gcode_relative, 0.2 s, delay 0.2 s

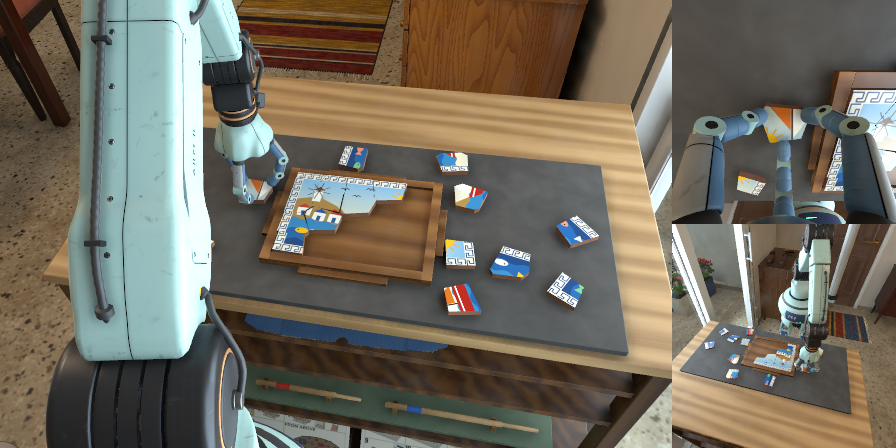R 470 163 35, 0 0 -100, -42 -91 0, 44, tips 0 -30 146, 26 15 146, -26 14 146. Base. Camera -158 -209 718, 63 22 -75, 28 -96 -5

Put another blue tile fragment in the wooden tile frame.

G91 G1 X0.1 Y0.0 Z1.9 A0.0 B0.0 C0.0 S29.3
